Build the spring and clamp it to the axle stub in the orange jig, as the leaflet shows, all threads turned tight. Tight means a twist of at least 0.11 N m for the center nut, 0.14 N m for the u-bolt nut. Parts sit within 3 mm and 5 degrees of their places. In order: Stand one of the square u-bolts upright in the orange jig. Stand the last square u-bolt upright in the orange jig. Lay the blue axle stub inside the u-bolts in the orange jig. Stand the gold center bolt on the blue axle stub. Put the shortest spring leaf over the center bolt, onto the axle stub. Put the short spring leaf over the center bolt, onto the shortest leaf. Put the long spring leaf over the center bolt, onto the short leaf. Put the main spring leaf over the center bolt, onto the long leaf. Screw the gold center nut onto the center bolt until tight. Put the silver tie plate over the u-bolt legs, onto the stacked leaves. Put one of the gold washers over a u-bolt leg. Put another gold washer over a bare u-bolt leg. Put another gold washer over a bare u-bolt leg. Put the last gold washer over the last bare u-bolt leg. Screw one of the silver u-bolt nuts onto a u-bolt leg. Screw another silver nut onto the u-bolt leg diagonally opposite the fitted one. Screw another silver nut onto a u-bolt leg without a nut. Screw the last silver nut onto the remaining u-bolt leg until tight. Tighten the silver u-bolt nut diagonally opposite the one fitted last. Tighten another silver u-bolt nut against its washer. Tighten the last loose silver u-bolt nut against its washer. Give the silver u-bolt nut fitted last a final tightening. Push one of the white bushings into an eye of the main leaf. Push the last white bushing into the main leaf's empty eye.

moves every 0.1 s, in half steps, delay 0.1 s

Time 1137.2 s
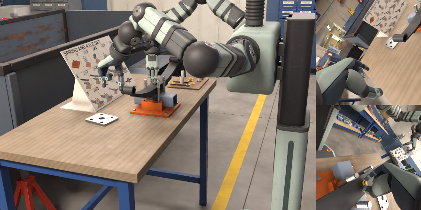C520 R492617642501600496500496400003t507528604i513550605m506537556r492534551e546529678 L459587538498600501581502441039t512496604i512425606m505464562r492467555e524555481

hold
R502504501498506499500
R502504501498530499500i504477489m500501498r500501499
R502504501500552500500e526486519
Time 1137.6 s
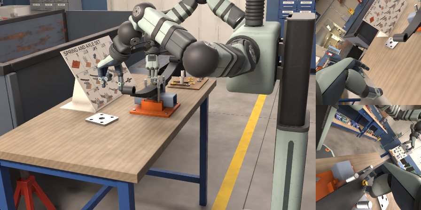C520 R492617642501600496497496400003t507528603i513550605m506537554r492534549e546529678 L459587538499600501581502441039t512496604i512425606m505464562r492467555e524555481

R503504502500540500500
R503502502500516500500t512525490i503477489r500501499
hold
Rt514525490
